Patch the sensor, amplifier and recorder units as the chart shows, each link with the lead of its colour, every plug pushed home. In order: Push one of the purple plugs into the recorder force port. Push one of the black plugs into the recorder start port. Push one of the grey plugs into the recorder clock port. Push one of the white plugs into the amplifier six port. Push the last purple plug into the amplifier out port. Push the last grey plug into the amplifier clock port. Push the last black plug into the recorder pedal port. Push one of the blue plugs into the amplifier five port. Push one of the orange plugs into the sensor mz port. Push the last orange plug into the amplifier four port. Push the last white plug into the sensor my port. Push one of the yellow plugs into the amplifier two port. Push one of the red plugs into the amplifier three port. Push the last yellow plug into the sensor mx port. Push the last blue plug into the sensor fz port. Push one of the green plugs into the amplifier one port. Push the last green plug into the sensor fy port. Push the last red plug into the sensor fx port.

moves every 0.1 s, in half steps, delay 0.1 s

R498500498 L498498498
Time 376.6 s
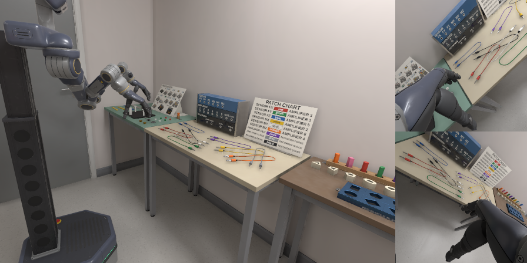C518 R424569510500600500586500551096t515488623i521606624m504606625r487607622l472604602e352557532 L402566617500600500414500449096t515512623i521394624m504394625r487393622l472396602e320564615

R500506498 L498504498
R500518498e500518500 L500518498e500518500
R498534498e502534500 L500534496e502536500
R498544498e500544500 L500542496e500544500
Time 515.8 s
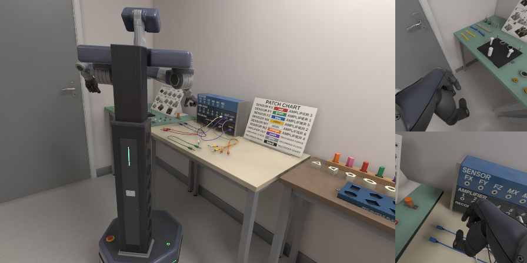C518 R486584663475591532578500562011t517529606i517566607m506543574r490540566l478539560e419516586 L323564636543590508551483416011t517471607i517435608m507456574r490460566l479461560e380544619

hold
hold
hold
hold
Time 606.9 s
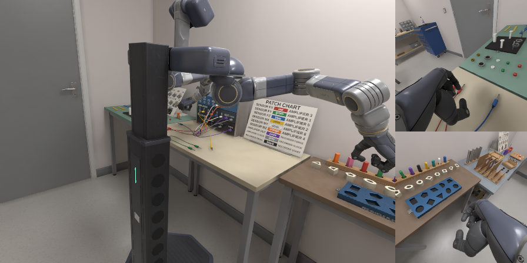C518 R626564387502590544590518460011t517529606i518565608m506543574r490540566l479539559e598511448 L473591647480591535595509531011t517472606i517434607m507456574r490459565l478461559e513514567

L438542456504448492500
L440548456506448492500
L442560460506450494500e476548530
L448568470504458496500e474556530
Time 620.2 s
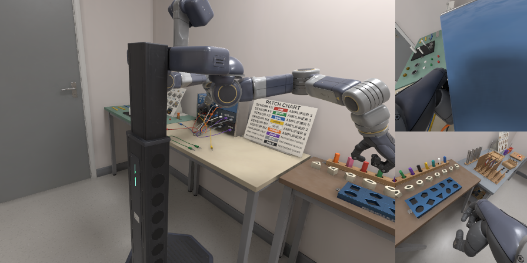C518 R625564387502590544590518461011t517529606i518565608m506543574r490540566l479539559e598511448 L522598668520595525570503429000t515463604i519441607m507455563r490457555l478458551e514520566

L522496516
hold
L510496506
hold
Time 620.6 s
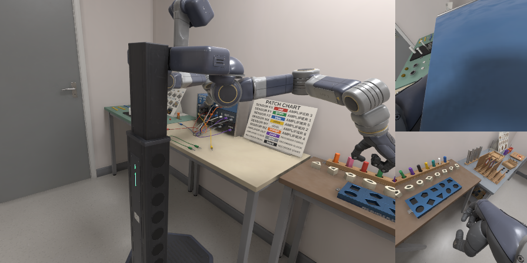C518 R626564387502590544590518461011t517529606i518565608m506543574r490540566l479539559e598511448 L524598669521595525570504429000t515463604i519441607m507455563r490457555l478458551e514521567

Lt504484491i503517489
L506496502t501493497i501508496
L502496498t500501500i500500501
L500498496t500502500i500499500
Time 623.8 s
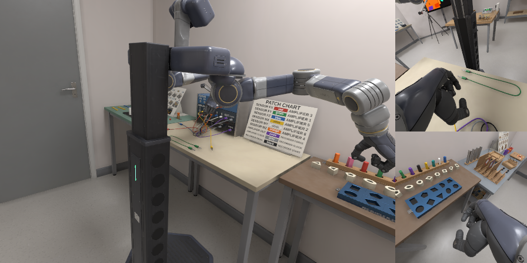C518 R626564387502590544590518460011t517529606i518565608m506543574r490540566l479539559e598511448 L513584592462592496492501600011t517471606i517434607m506457574r490460566l478461560e520509554

L508520460500444500500
L508522462500446500500
L510522462500446500500
L512522464500444500500
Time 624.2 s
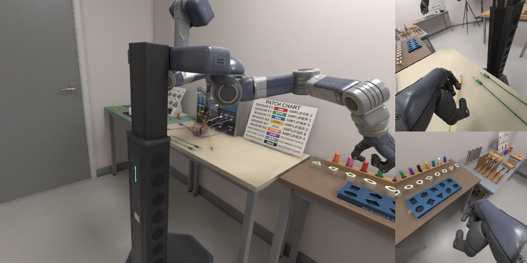C518 R626564387502590544590518460011t517529606i518565608m506543574r490540566l479539559e598511448 L516589583466592480451501587011t517471606i517434607m506457574r490460566l478461560e520507553

L512522464500444500500
L512522466500444500500
L514524466500446500500
L514524466498446500500
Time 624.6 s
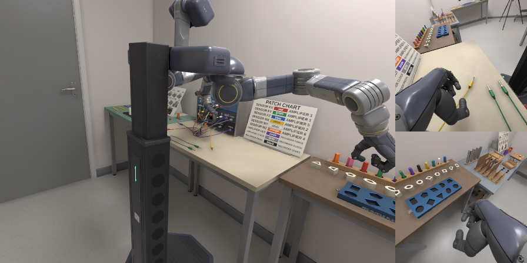C518 R626564387502590544590518460011t517529606i518565608m506543574r490540566l479539559e598511448 L520595575477592468419500558011t517471606i517434607m506457574r490460566l478461560e521504551

L514524466498444500500e512506476
L514528466500444500500e520518464
L514532466500446500500e522522460
L516536466500448500500e522532458
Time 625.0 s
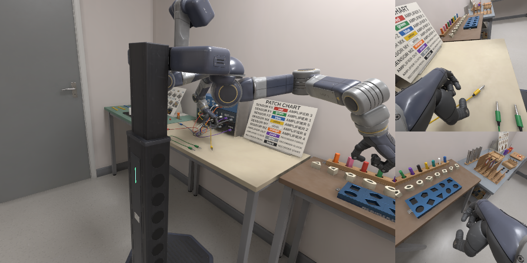C518 R626564387502590544590518460011t517529606i518565608m506543574r490540566l479539559e598511448 L524601567493591460402500519011t517471606i517434607m506457574r490460566l478461560e524506544

L514546466500450500500e524544450
L508552472500466500500e520554458
L502554482500484500500e510550484
L498536492e504532496
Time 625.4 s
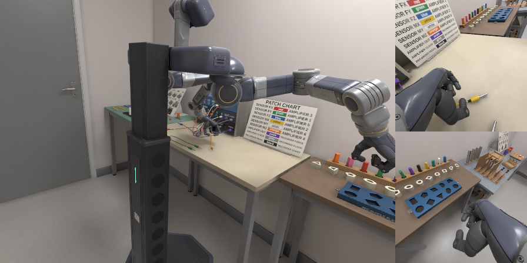C518 R626564387502590544590518460011t517529606i518565608m506543574r490540566l479539559e598510448 L527612560503591459400499493011t517471606i517434607m506457574r490460566l478461560e528517536

L498512498e500514500
hold
hold
L500518490500502500500e504522488
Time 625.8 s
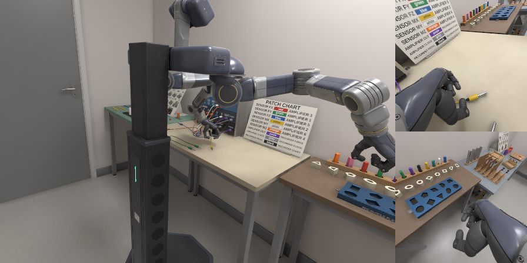C518 R626564387502590544590518460011t517529606i518565608m506543574r490540566l479539559e598511448 L527614560503591459400500492011t517471606i517434607m506457574r490460566l478461560e528518536

L502538482500504500500e508546478
L502548478500504500500e504546480
L502548476t500498500i500503500e500538490
L498540482502502498500t500496499i500504499l500500499e500526494
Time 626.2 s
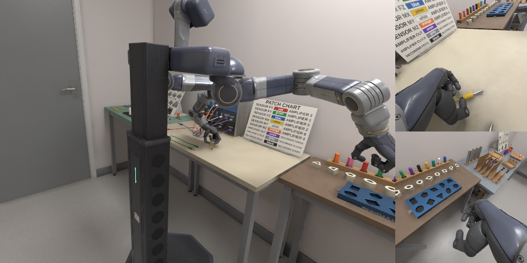C518 R626564387502590544590518460011t517529606i518565608m506543574r490540566l479539559e598510448 L528623555502591459400500495010t517471606i517434608m506457574r490460566l478461560e529527532

L496528490t500499500i500502500l501500500e498522500
L498514496500500500500t501496498i501504498m500500499r500500499l500499499
Lt500502501i500500501m500500501r500500501l501500500
Lt500494498i501507497m500500499r500500499l500500499
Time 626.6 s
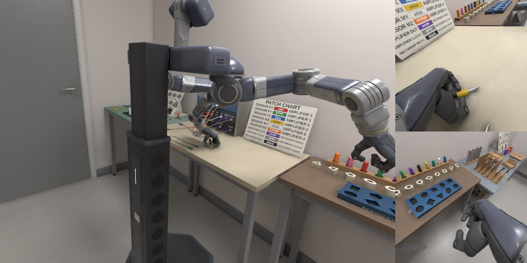C518 R626564387502590544590518460011t517529606i518565608m506543574r490540566l479539559e598511448 L528627554502591459400500495005t518467605i518438606m506457573r490460565l479461559e529530532

Lt501487494i502514494m500500497r500500497l500500498
Lt502480490i504519490l501500497
Lt502482491m500500497r500500497
Lt502482490i504517490m500500497r500500497l501499498
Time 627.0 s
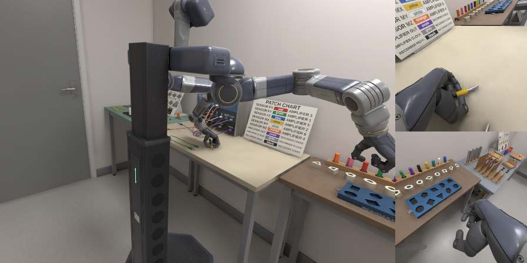C518 R626564387502590544590518460011t517529606i518565608m506543574r490540566l479539559e598511448 L528627554502591459400500495000t518464604i519441606m506457570r490460563l479461556e529530532

Lt502481490i504518490m500500497l500500498
Lm500500497r500500497l500500498
Lt502481489i504519489m500500497l500500498
Lm500500497r500499497l500499498
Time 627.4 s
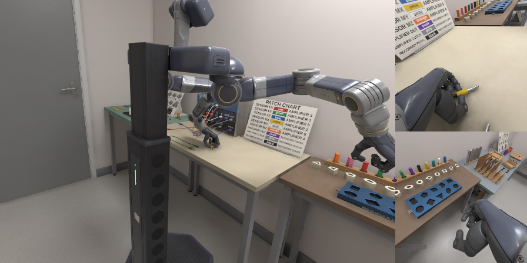C518 R626564387502590544590518460011t517529606i518565608m506543574r490540566l479539559e598511448 L528627554502591459400500495000t518464605i518441607m506457566r490460559l479461554e529530532

L498492500
L498472500t502481488m500499498l500499498
L498444500t502482489i504518489r500499498
L496418500t501487492i503514492m500499498
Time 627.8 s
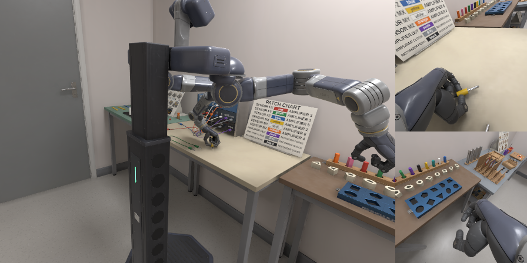C518 R626564387502590544590518460011t517529606i518565608m506543574r490540566l479539559e598511448 L528621554502591460400500495000t518463605i518441607m506456564r490459557l478459552e530525530

L494414504500508500500t501491495i502510495m500499498l500499499
L494426512500520502500t501490494i502511494r499499499e498462490
L492442520498530502500t502488493i503513493e498486502
L492460524498534502500t502485491i503515491m500500501r499498500e498496514
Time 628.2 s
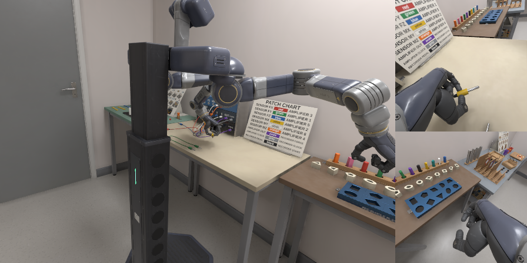C518 R626564387502590544590518460011t517529606i518565608m506543574r490540566l479539559e598511448 L527604556496592460400499509001t518464605i519441608m506455562r490458556l478458551e529516528

L492472524500536502500t502483490i503517489r500499500e498500516
L490476524500536502500t502484490i500516489e498504516
L488478522500536502500t501488494i501512493m500500499r500499499l500499499
L490480522500536502500t501492496i501509496
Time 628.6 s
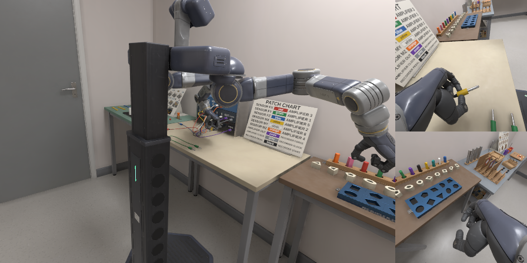C518 R626564387502590544590518460011t517529606i518565608m506543574r490540566l479539559e598511448 L525598562483591463407497536001t518464605i518442607m506455562r490457556l478458550e529516532

L490482522500534502500e494490526
L490482524500534502500i502509495l501500501e492480528
L490482524502536502500e494490522
L490484522502536502500e494488518
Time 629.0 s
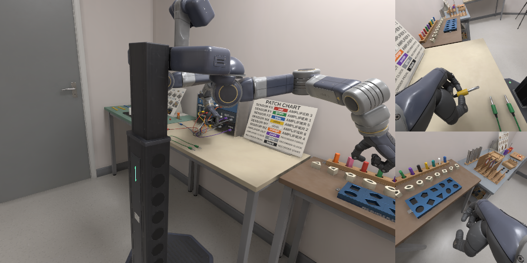C518 R626564387502590544590518460011t517529606i518565608m506543574r490540566l479539559e598511448 L523594567472591470420495560001t518464606i519441608m506455562r490456555l478457550e528514536

L490484522502536502500e494490518
L492484522500536502500e494492518
L492484524500534502500e492486518
L492484524502534500500e494490516
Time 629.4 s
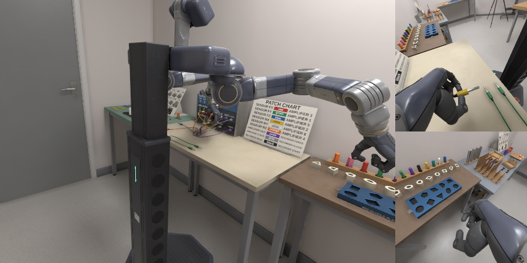C518 R626564387502590544590518460011t517529606i518565608m506543574r490540566l479539559e598511448 L521591573464591479439494579001t518464606i519441608m506455561r490456555l478457551e526511540

L490484524502536500500e498502508
L490484524502536502500e500508504
L492486524502536502500e500508502
L492486524502536500500
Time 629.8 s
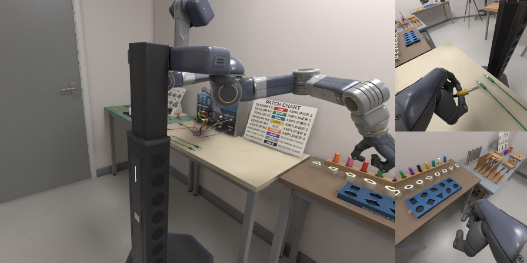C518 R626564387502590544590518460011t517529606i518565608m506543574r490540566l479539559e598511448 L520588579459591492464492593001t518464606i519441608m506455561r490456555l478457551e526511541

L492486524502534500500
L492486526502534500500
L492486526502536500500
L492486526502536500500
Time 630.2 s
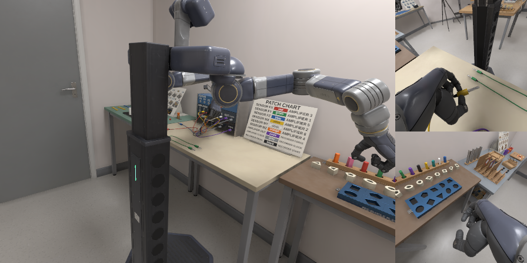C518 R626564387502590544590518460011t517529606i518565608m506543574r490540566l479539559e598511448 L519585585459591505490491599001t518464606i519441608m506455561r490456555l478457551e526512541

L494486526504536500500
L494486526504536500500
L494486526502536500500
L494486528502536500500
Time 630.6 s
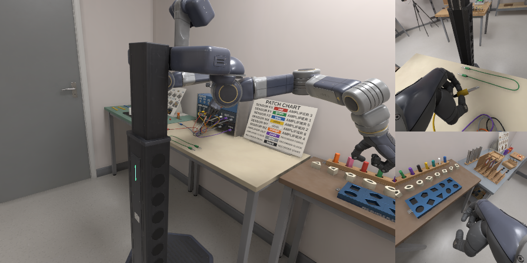C518 R626564387502590544590518460011t517529606i518565608m506543574r490540566l479539559e598511448 L518582591461591516515489598001t518464606i519441608m506455561r490456555l478457551e527512540

L492486528502534500500
L494486528502534500500
L496490522502528500500
hold
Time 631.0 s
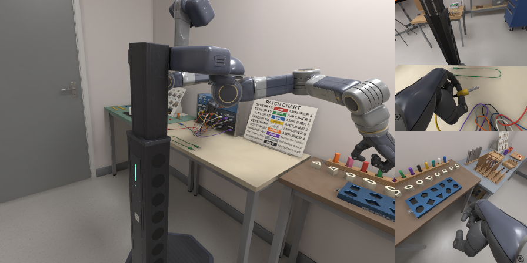C518 R626564387502590544590518460011t517529606i518565608m506543574r490540566l479539559e598511448 L518579598468591528542487590001t518464606i519441608m506455561r490456555l478457551e527513538

L496498500502502500500
hold
hold
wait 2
L496502500
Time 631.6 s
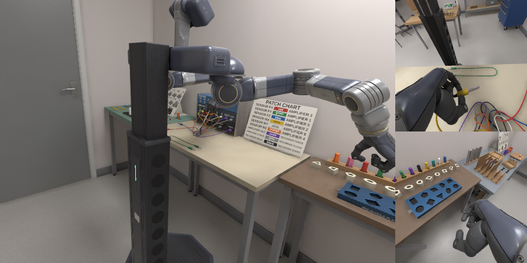C518 R626564387502590544590518460011t517529606i518565608m506543574r490540566l479539559e598511448 L518579598468590529543487589001t518464606i519441608m506455561r490456555l478457551e528513537

hold
L496500500
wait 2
L494494512500516498500
L494488526502532498500
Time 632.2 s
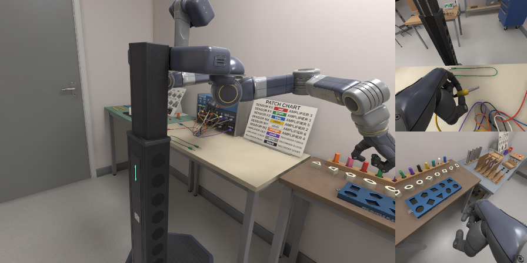C518 R626564387502590544590518460011t517529606i518565608m506543574r490540566l479539559e598511448 L517579598469590529544487589001t518464606i519441608m506455561r490456555l478457551e528513536

L494486528502536498500
L494488528502536498500
L492488528502536500500
L492488528502536500500e502492488
